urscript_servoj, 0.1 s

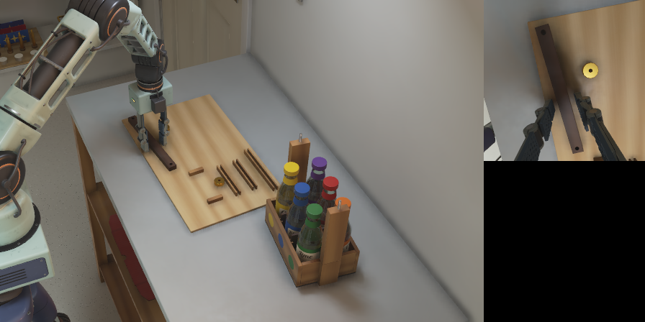R joints -28 56 17 89 -22 39 -44, 452 350 32, -1 0 -100, 99 15 -1, 40. Torso joints 435. Base. Camera 35 -1055 1309, 32 66 -68, 91 -41 3
servoj([-0.4836, 0.9745, 0.2967, 1.5493, -0.3847, 0.6805, -0.7593])
rq_move(181)
set_torso([0.435])
set_base([0.000, 0.000, 0.0000])

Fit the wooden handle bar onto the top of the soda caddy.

rq_move(255)
